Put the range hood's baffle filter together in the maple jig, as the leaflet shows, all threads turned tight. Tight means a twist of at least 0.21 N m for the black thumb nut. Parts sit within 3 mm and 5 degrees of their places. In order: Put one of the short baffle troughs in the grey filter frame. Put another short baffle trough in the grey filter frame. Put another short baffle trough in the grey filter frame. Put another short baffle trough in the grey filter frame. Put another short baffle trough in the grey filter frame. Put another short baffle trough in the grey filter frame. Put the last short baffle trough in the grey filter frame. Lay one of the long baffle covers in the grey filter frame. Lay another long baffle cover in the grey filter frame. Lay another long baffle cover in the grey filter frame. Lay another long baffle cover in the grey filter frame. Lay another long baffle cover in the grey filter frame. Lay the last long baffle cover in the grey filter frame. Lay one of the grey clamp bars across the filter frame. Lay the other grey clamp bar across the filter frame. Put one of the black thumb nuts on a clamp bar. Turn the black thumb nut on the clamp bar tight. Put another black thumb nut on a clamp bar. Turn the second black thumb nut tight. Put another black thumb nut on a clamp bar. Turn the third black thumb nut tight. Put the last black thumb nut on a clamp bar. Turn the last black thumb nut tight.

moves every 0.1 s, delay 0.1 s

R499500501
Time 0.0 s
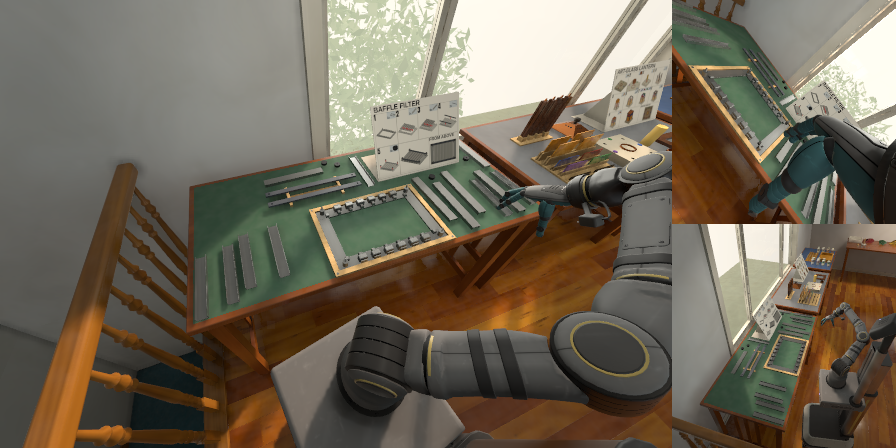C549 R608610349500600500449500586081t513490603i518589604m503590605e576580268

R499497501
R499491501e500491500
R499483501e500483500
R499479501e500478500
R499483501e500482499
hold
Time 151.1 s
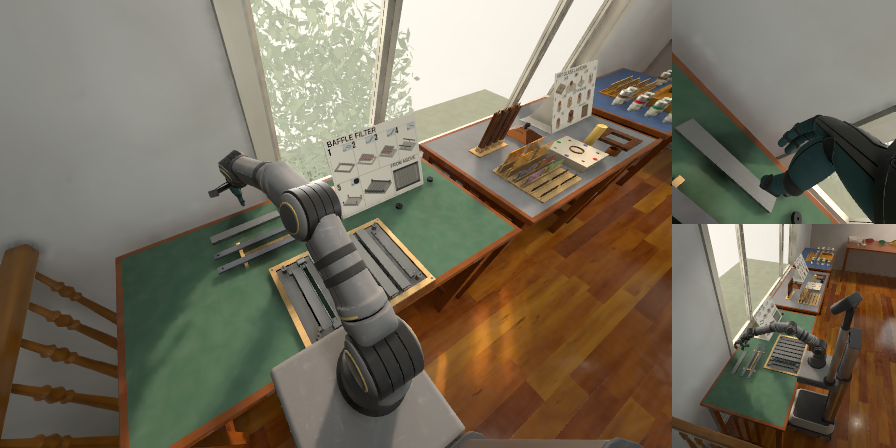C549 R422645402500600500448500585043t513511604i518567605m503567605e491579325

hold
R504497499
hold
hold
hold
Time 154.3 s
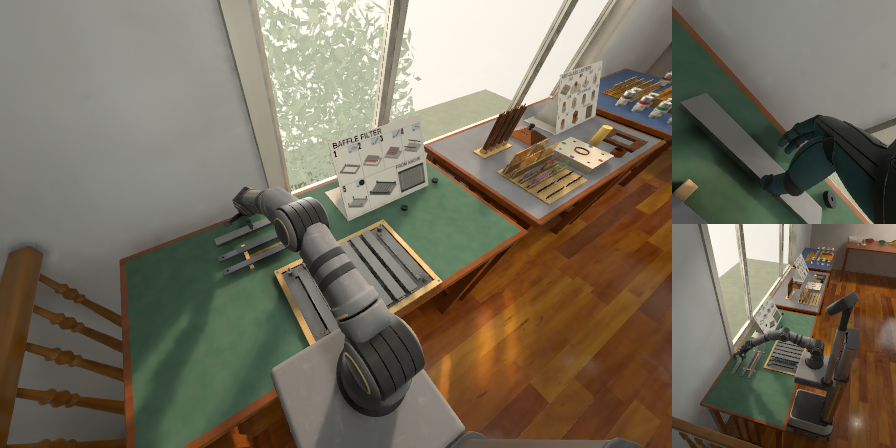C549 R421674402500600500447500585043t513511604i518567605m503567605e485592329

R501510501
R501515501
R501517501
R501517500
R500514500t500503500i500497500m500497500
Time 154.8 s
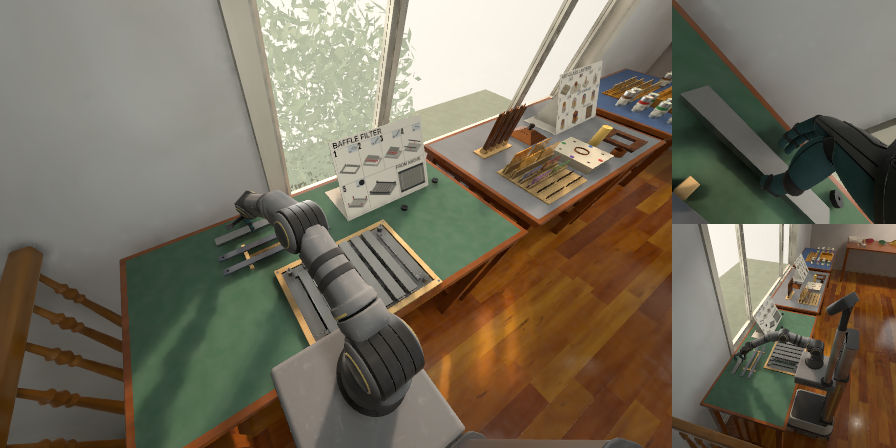C549 R421679402500600500447500585043t513511604i518567605m503567605e484596330

R500511500500500501500t500505500i500495500m500495500
R500507500t500505500i500495500m500495500
Rt500504500i500495500m500495500
R501502500t500504500i500495500m500495500
Rt500504500i500495500m500495500
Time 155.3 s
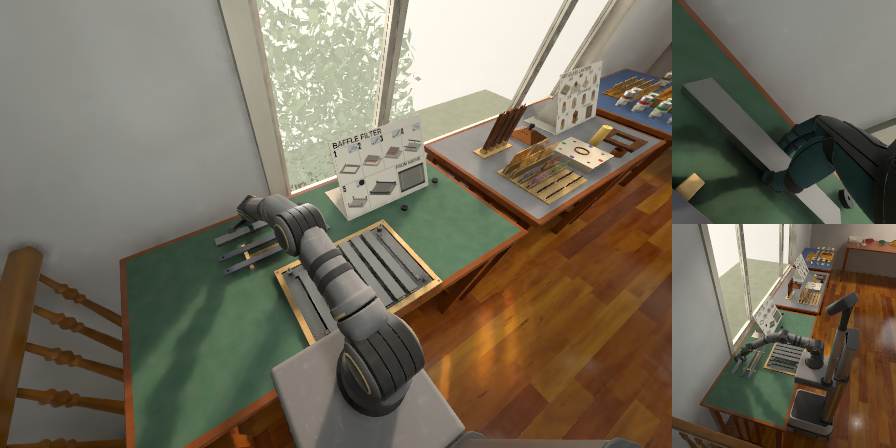C549 R421682402500600500447500585032t513516605i518561605m503560606e484598330

Rt500502500i500499500m500499500
Rt500507499i500497499m501499499
Rt500511498i499495499m501498499
R500499500t500510498
R500492500t500511498i500493499m500496499
R500482500t501510498
R500467500
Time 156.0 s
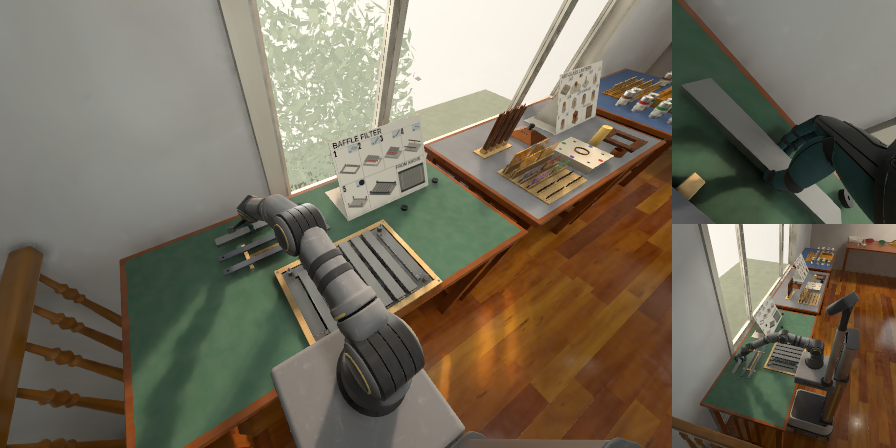C549 R421681402500600500447500585030t513517604i518559606m504560605e484597330

R501454499
R503441497500498499500
R507431494500495499500
R515427486499489500500
R523431476499483500500
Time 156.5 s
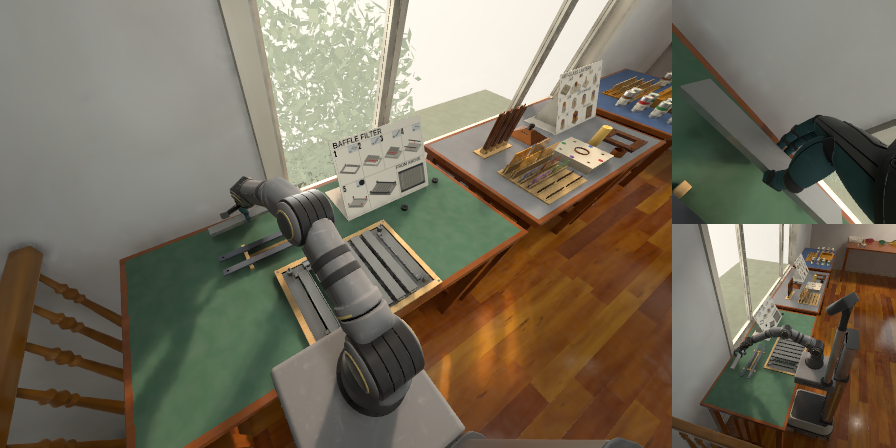C549 R423659401500600500444500583030t513517604i518559606m504560605e490582327

R536447464499473500500
R545466453500465500500
R553482445500459500500e583472496
R555491441500456500500e586485496
R557495439500455500500e586497496
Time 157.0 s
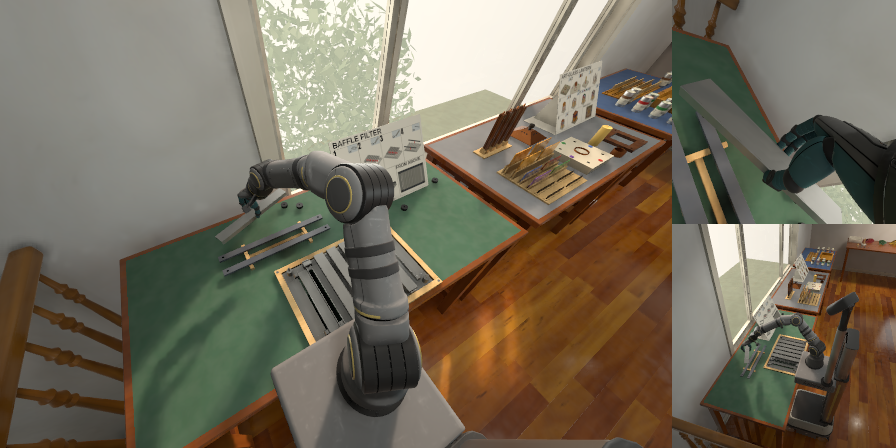C549 R437646385500600499417501556030t513517604i518559606m504560605e510568325

R557496439500454501500
R557496439500454501500
R557496440500455501500
R555497442500456501500
R552497445499459501500
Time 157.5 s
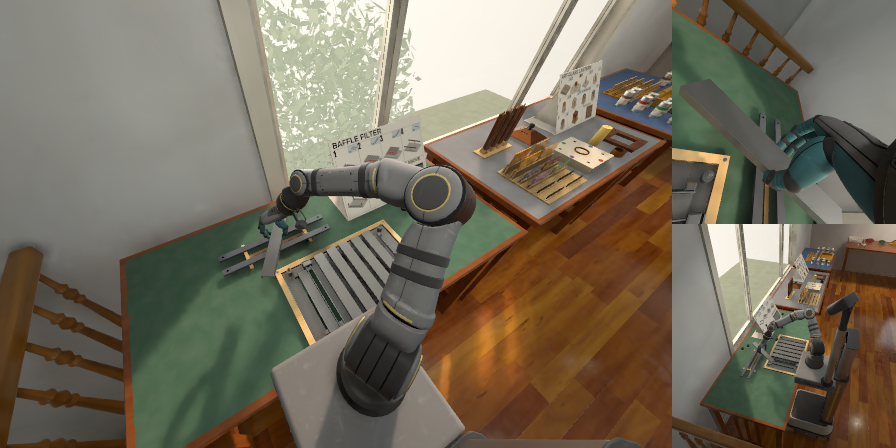C549 R460645362501600500400501498030t513517604i518559606m504560605e541569322

R546498452499463501500
R539498459499469500500
R530499469499476500500
R521499478499483500500
R513500487499489500500
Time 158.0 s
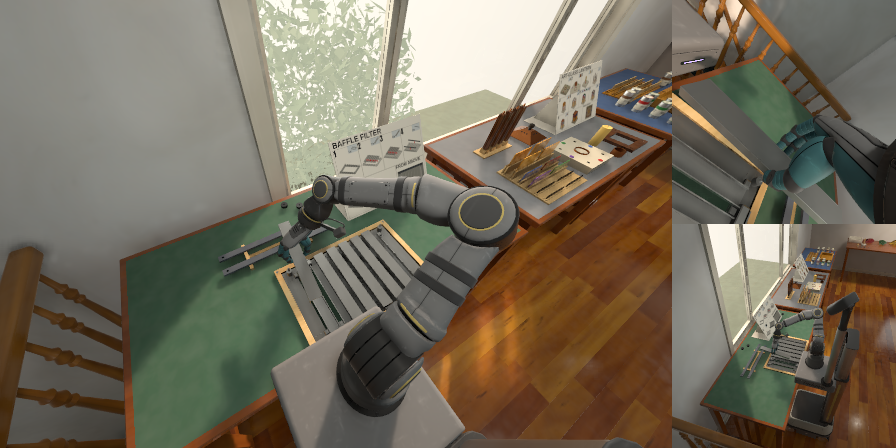C549 R476644344500600500411500454030t513517604i518559606m504560605e558574315

hold
hold
hold
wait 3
Rt502510498
R499500501
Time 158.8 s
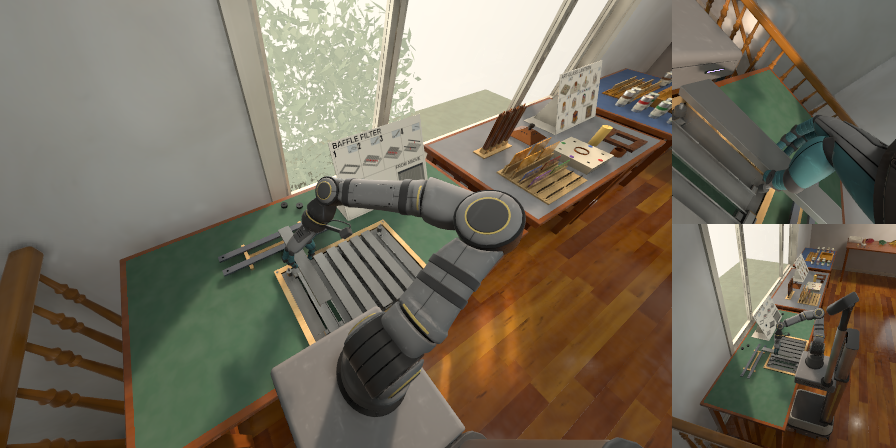C549 R478645342500600500414500449030t513517604i518559606m504560605e559575314

hold
hold
hold
B499499500
B492494500
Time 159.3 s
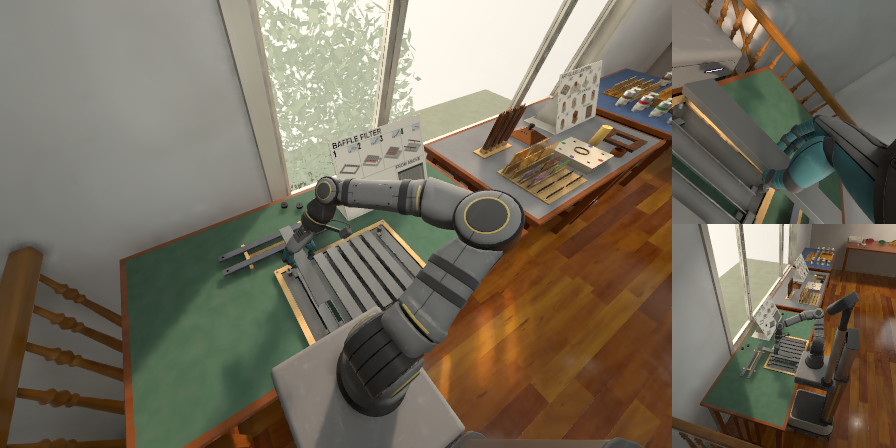C549 R478645342500600500414500449030t514517604i518560606m504560605e559575314

B481486500
B472479500
B471479500
B480485500
hold
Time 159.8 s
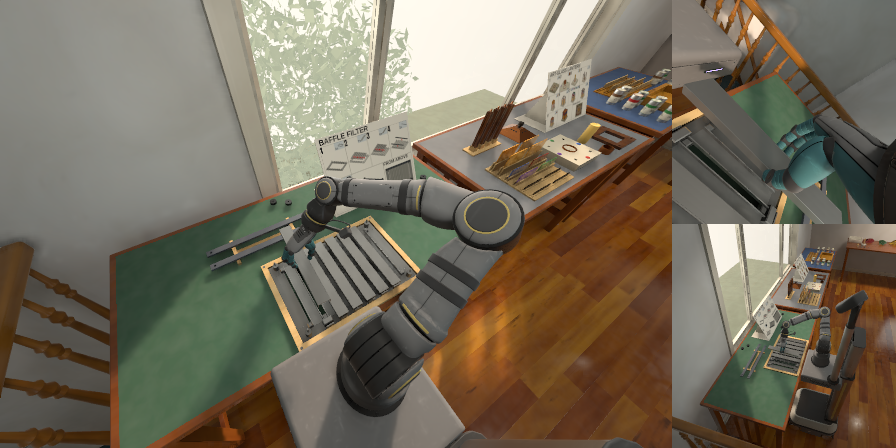C549 R477644343500600500414500449030t514517604i518560606m504560605e558575315

hold
hold
hold
hold
hold
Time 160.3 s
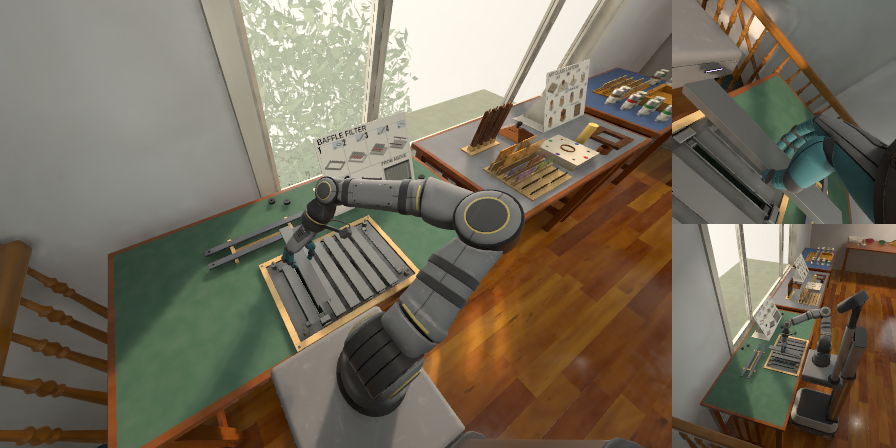C549 R478645342500600500414500449030t514517604i518560606m504560605e559575314

hold
R500501500t499510498i499493498
R500506500e500506500
R500514500e500515500
R500523501e500523500
R500531501e500529501
R500534501e500531502
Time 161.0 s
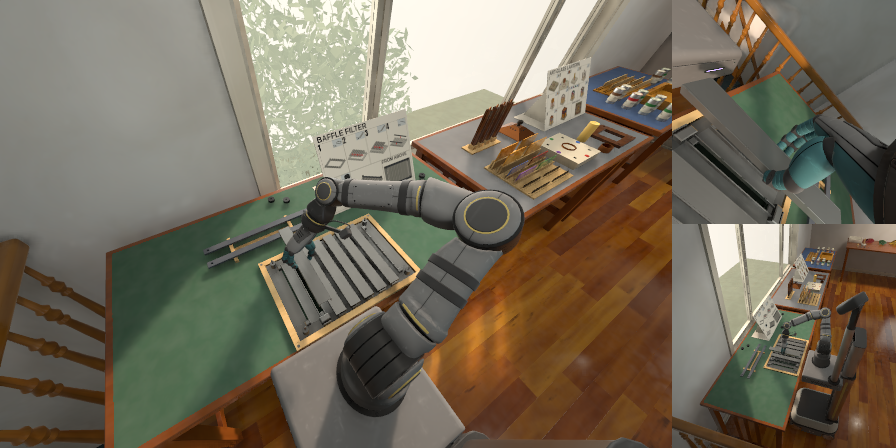C549 R478645342500600500414500449030t513517604i518559605m504560605e559575315

R500533500e500530501
R500530500e500529500
R500528500e500529500
R500526500e500528499
R500522500e500527498
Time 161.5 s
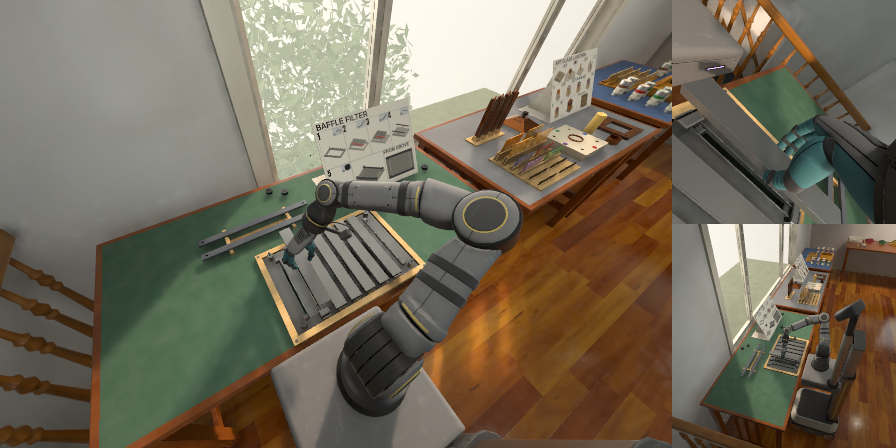C549 R478646342500600500414500449030t513517604i518559605m503560605e559575315

Re500519498
hold
hold
R500501501
hold
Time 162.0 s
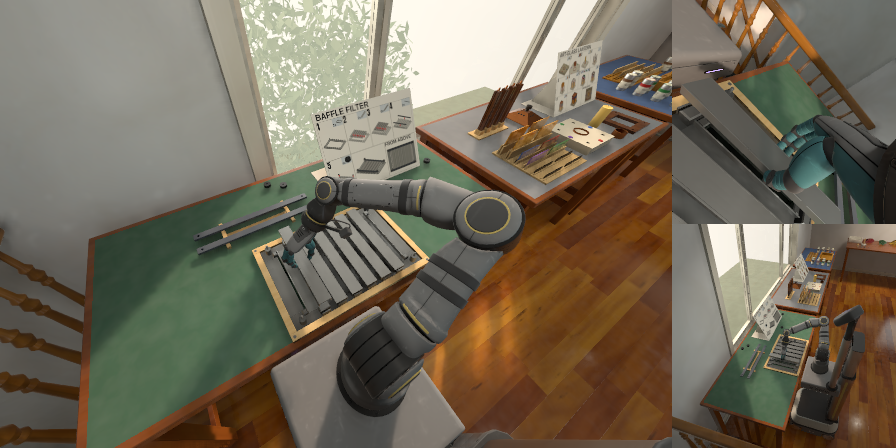C549 R478645342500600500414500449030t513517604i518559605m503560605e559575314

hold
hold
R500505499
R500511498
R500516498
R500517499t502510498
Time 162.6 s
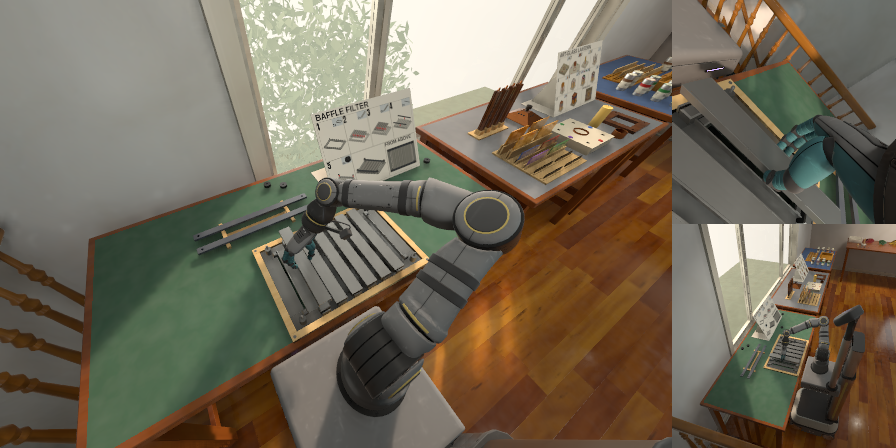C549 R478647342500600500414500449030t513517604i518559605m503560605e559576315

R500514500
R500510500
R500507500
R500505500
hold
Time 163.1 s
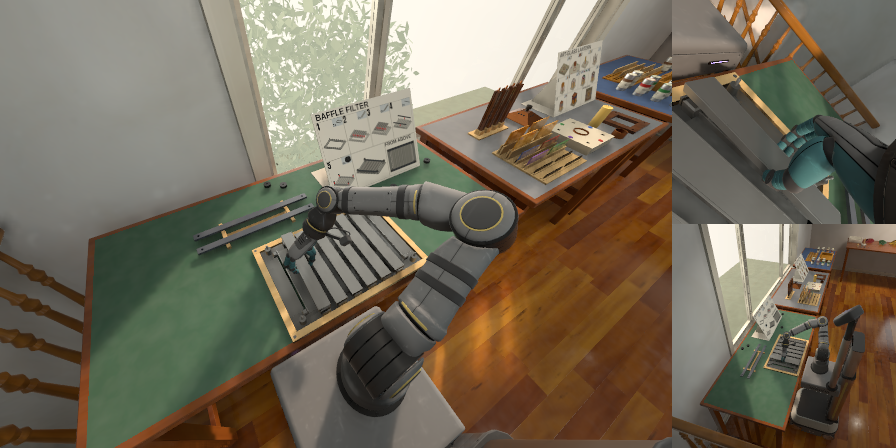C549 R478652342500600500414500449030t514517604i518559605m504560605e559577317

hold
hold
Rt500510498
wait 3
R499500501500498500500
R498502501500496500500
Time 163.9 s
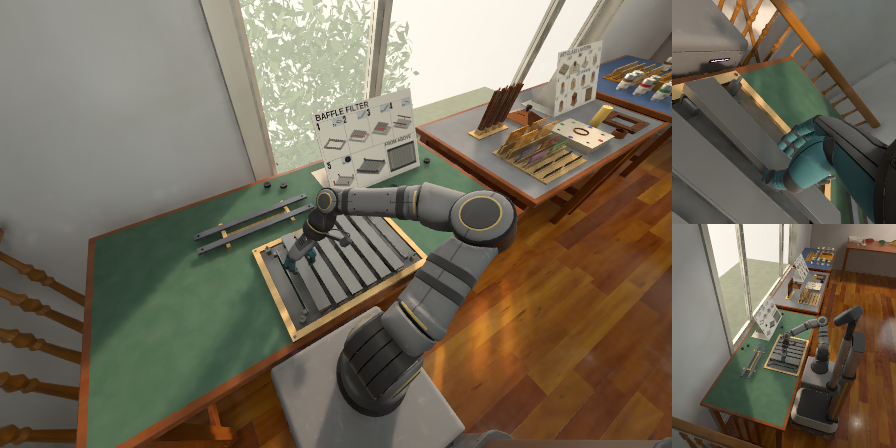C549 R478652342500600500414500449030t514517604i518559605m504560605e559577317

R498505501500496500500
R499507501
R500508500
R500508500
R500506500
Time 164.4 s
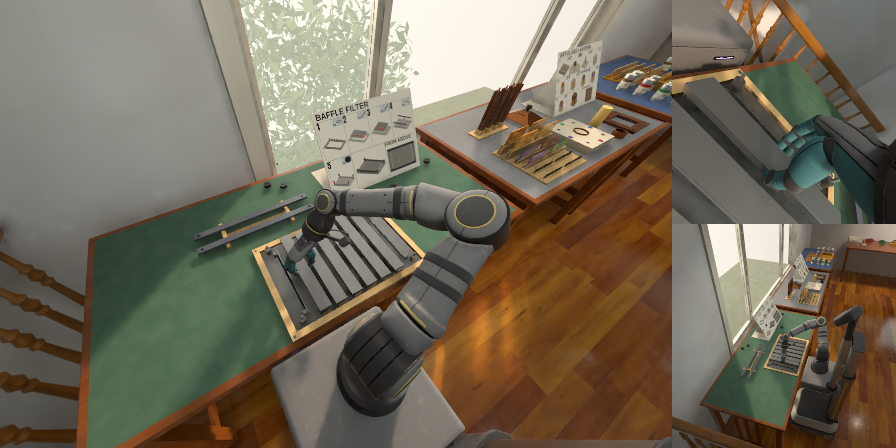C549 R478654342500600500416500446030t514517604i518559605m503560605e559578319

R500505500
R500504500
R500503500t499508499i500495499m500497499
R500502500t500503500i500498500m500499500
Rt500499500i500501500m500501500
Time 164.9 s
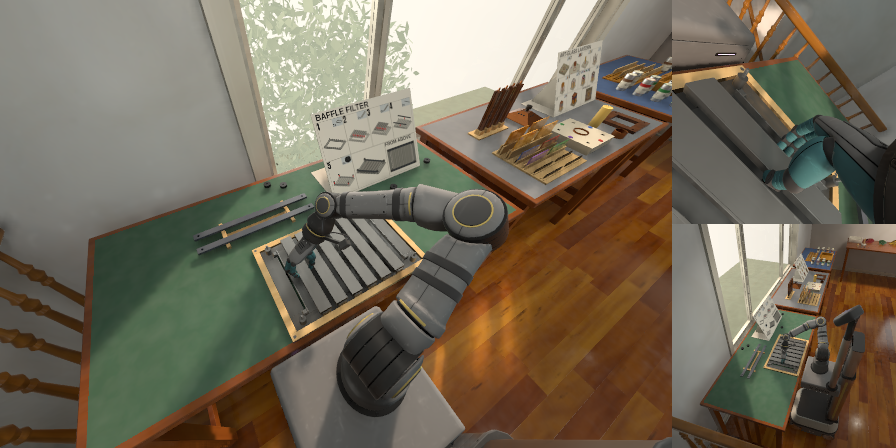C549 R478656342500600500416500446030t514517604i518559605m503559605e558579319

R500501500t500499500m500502500
Rt500498500i500502500m500502500
Rm500502500
hold
R500500501
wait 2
R500495501
R500489500
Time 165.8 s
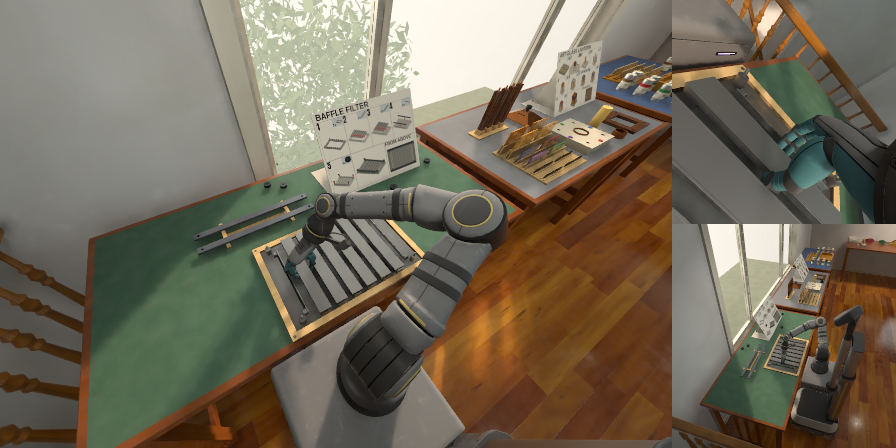C549 R478657342500600500416500446035t514515605i518562605m503563605e558579320

R500482500
R500478500t500501500i500501500m500501500
R499479501t499501500
R499483500i500501500
R500490500
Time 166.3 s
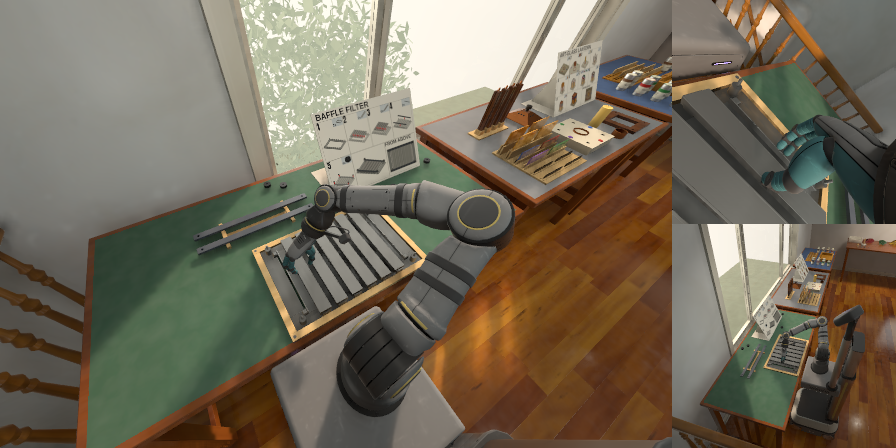C549 R478650342500600500416500446035t513515605i518563605m503563606e559577317

R500495500
hold
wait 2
Rt500499500i500502500
Rt500494501i500508501m500504500
Rt500485501i501514501m501513501
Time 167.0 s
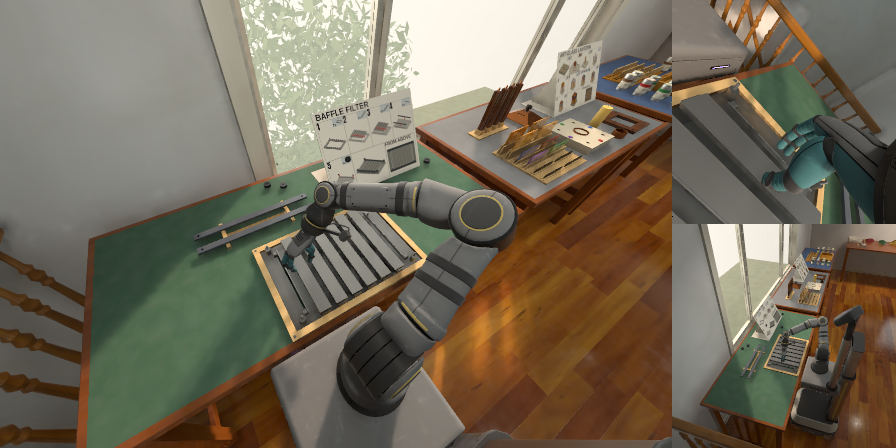C549 R478648342500600500416500446036t513515605i518563605m503563606e559576316

Rt500479499i502521499m502521500
Rt500481498i502518498m502521500
Rm501514499
hold
hold
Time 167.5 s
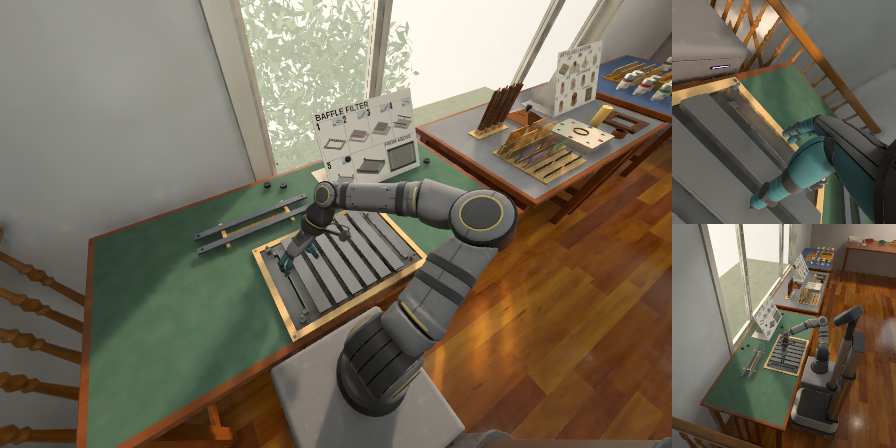C549 R478648342500600500416500446081t513491604i520588605m505588606e559576316

hold
R499493501
R497487504500503500500
R489487514500511500500
R479492525500520500500
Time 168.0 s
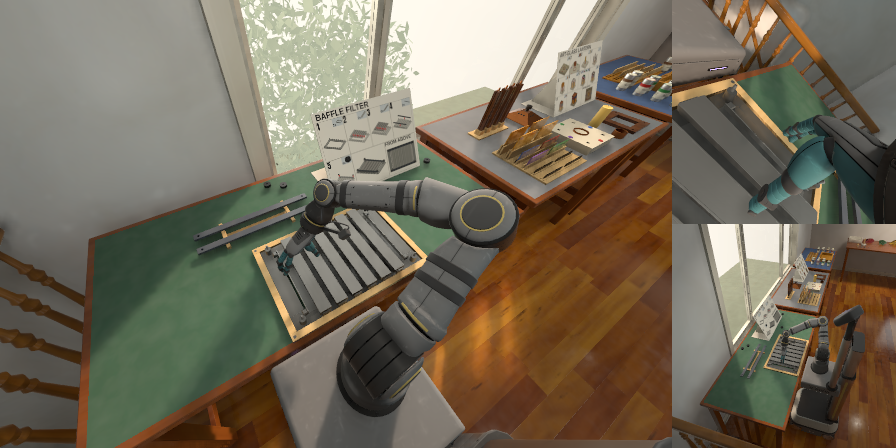C549 R477645343500600500414500449081t513490603i520589604m505590606e558575316

R468496538500531500500
R460499546500538500500t500507501i500497501m500497500
R455499553500544500500t500512501i500492501m500492500
R452500556500547500500t500515501i500488501m500489500
R451500558501549501500t500512500i500489500m500489500
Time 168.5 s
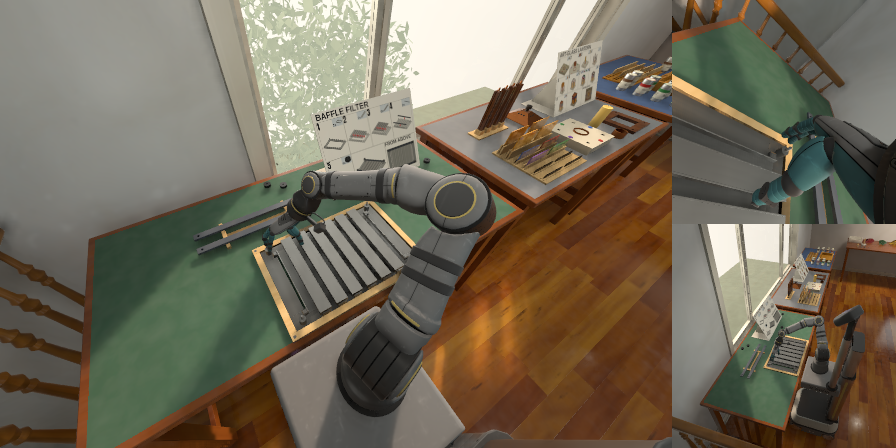C549 R462645360501600498400501496068t513501605i520580606m505582606e545569320

R450500559501549501500t500511500i500490500m500489500
R450499560502550501500t500506500i500490500m500488500
R450497560502549500500t500507500i500490500m500488500
R451496557503547500500t500506500i500501500m500500499
R454496553503544501500t500501500i500499500m500498500
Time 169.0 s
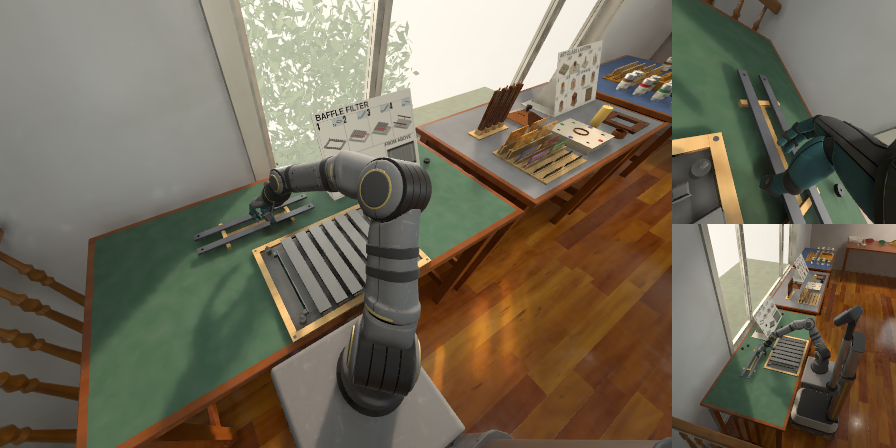C549 R445646380501600497415503553041t513512605i520566606m505566606e522564322

R460499545503538501500i500498500m500498500
R467503537503531501500t500503499i500494499m500494499
R478508525503521500500t500502500i500497500m500497500
R488512514t500504500i500498500
R496511506t500499500
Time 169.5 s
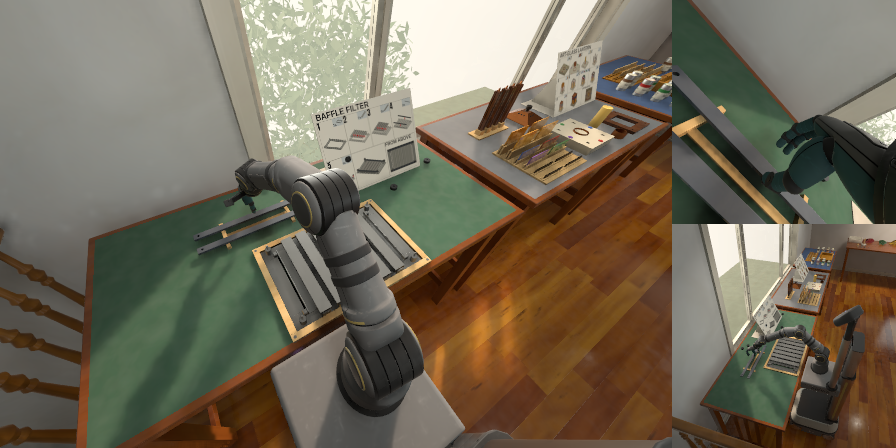C549 R431647396500600499447501585036t513515604i520564605m505564605e497569321

Rt500499500
hold
hold
hold
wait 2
R501505501
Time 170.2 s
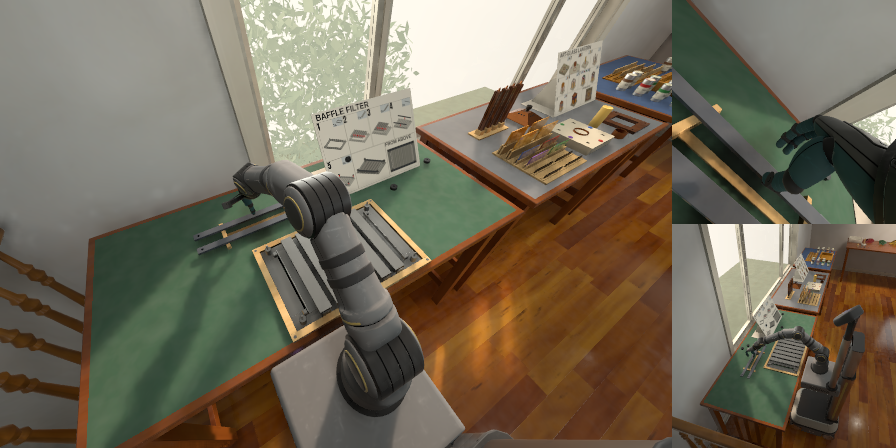C549 R431650397500600500449500586036t513515604i520563606m505564605e494571321

R501512501499501500500
R501517501
R501519501
R501517500500500500500
R501515500t500503500i500496500m500497500
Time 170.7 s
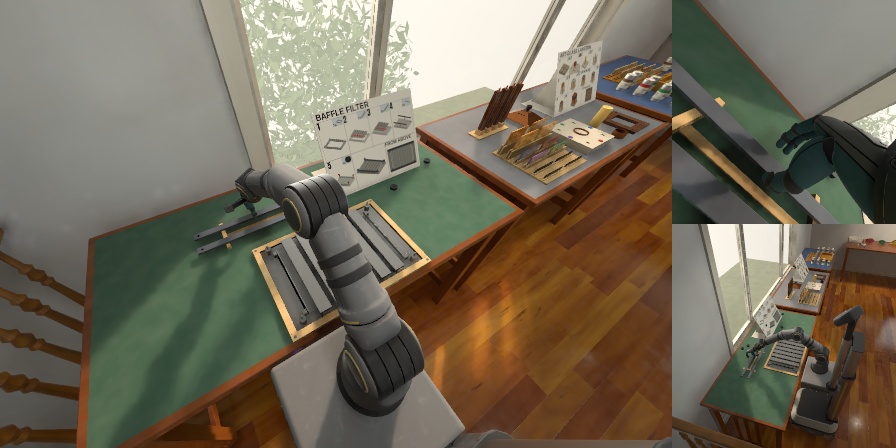C549 R431655397500600499449501586036t513515604i520563606m505564605e492574323

R500511500t500505500i500494500m500495500
R501508500i500494500m500495500
Rt500504500i500494500m500495500
R501502500t500504500i500494500m500495500
Rt500504500i500494500m500495500
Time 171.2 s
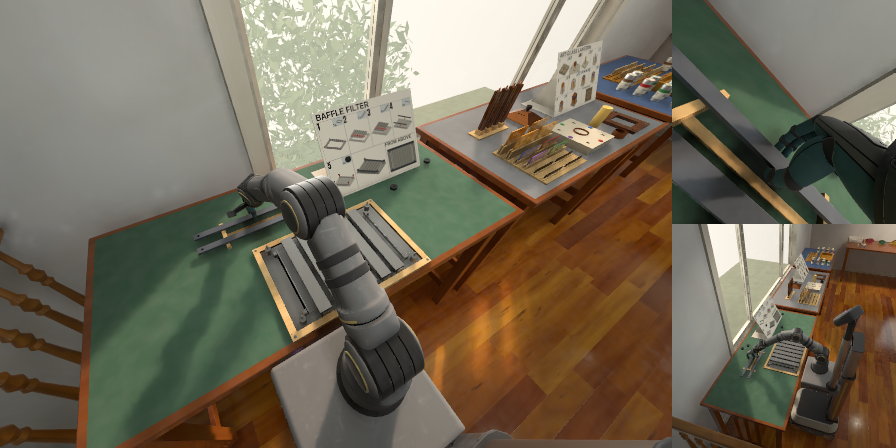C549 R431658397500600500449500586024t513520605i520556606m505557605e492575323

Rt499504500i500499500m500495500
Rt499500500m500495500
Rt500502499i500496499m500499499
Rt501506498i499493498m500498498
Rt501508498m500497498
Ri499495499
R501498500
R501495500501500501500
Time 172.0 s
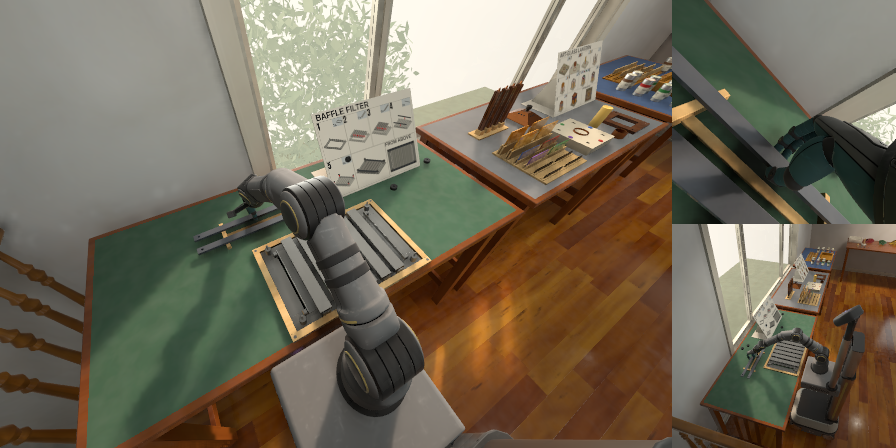C549 R431659397500600500449501586018t513522604i520553606m505553605e492575323

R501489500
R501481500
R504468498500504500500
R511459495500510500500
R525460487500522500500e503470469
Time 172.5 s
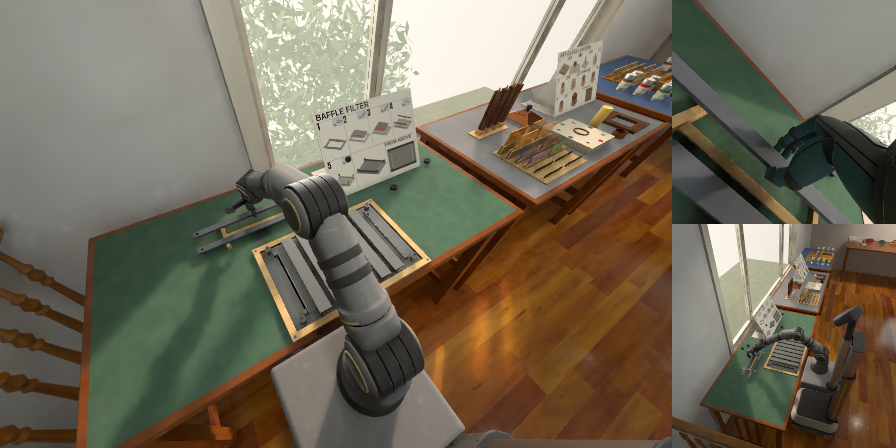C549 R432651396500600500452500588018t513522604i520552606m505553605e493570320

R540469480500535500500e499468458
R551480474500546500500e496471454
R557489471500551500500e495477457
R559494470500554500500
R559497469500555500500
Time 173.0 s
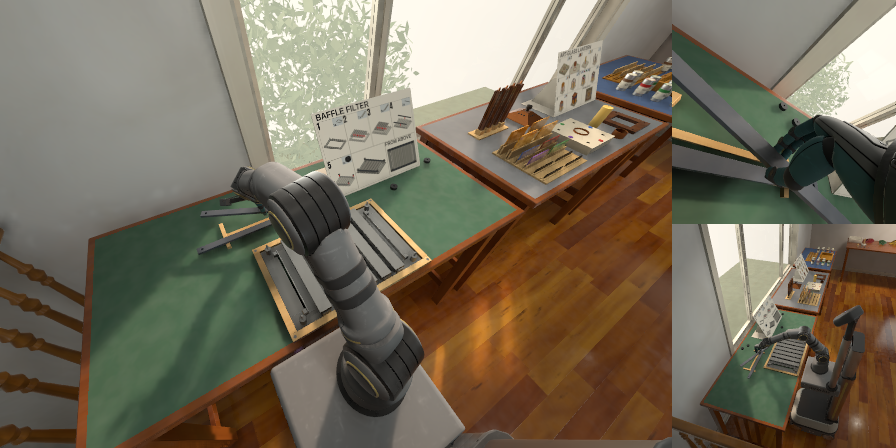C549 R448643388499600500499500600018t513522604i520552606m505553605e493561307

R559498468500555500500
R558499466500555499500
R557500464500554499500
R556500463500554499500
R555500462499554499500
